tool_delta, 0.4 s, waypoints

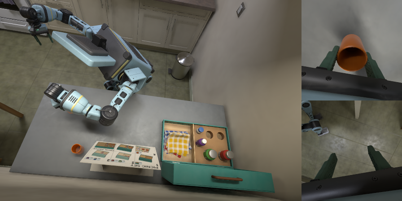R -690 927 891, 12 97 -21, -90 1 -44, 72. L -418 958 379, 0 100 0, 86 0 51, 57. Base. Camera 1111, 12 90 43, 99 -13 0

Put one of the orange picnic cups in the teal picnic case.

R500500500 L390547498500500502497 B500500500
